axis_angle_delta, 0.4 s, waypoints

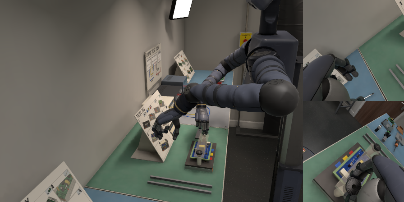R 316 -108 103, 1 1 -100, -26 96 1, 16, tips 16 29 124, 23 61 124, 6 60 124, -10 42 56, -22 42 51. L 410 358 312, 0 0 -100, -100 0 0, 40, tips 15 -19 124, 24 -74 125, 6 -75 125, -10 -40 66, -21 -39 60. Base. Camera 170 1248 822, 30 -88 -36, -95 -30 -5

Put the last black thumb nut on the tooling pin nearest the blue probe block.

right position: -0.1 0.3 0.8; rotation: 0.98 -0.12 -0.18 0.1; gripper: 0.0; thumb: 0.0 1.2 -0.3; index: 0.0 -0.4 -0.1; middle: 0.0 -0.4 -0.1; ring: 0.0 0.1 -0.1; little: 0.0 0.0 0.0
left position: -0.1 0.1 0.0; rotation: -0.65 -0.75 0.11 0.1; gripper: 4.0; thumb: 0.0 0.0 0.0; index: 0.0 0.0 0.0; middle: 0.0 0.0 0.0; ring: 0.0 0.0 0.0; little: 0.0 0.0 0.0
base: 0.0 0.0 0.0
